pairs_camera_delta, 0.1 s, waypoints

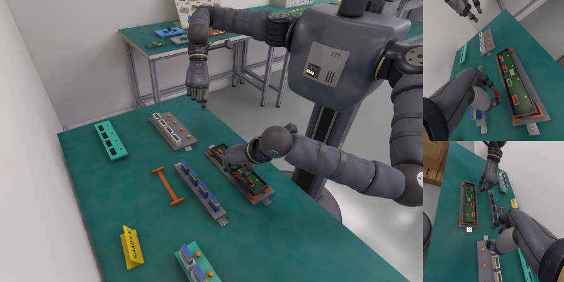R -28 -131 895, -1 77 64, 3 64 -77, 16, tips 15 25 124, 15 69 126, 6 43 74, -10 40 66, -22 40 59. L 81 96 776, -1 77 64, 69 47 -55, 7, tips 15 -32 124, 15 -63 125, 7 -45 64, -10 -41 58, -22 -41 53. Base. Camera 646, 1 -77 -64

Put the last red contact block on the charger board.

R: position x=+0 y=+0 z=+0 grip=+1 thumb thumb_x=+0 thumb_y=+0 thumb_z=+0 index index_x=-1 index_y=-1 index_z=+0 middle middle_x=+0 middle_y=+0 middle_z=+0 ring ring_x=+0 ring_y=+0 ring_z=+0 little little_x=+0 little_y=+0 little_z=+0 | L: position x=+9 y=-13 z=+49 rotation rx=+0.0 ry=+7.4 rz=+6.0 grip=-7 thumb thumb_x=+1 thumb_y=-7 thumb_z=-2 index index_x=+1 index_y=+7 index_z=-2 middle middle_x=+0 middle_y=+0 middle_z=+0 ring ring_x=+0 ring_y=+0 ring_z=+0 little little_x=+0 little_y=+0 little_z=+0 | base forward=+0 left=+0 turn_left=+0.1
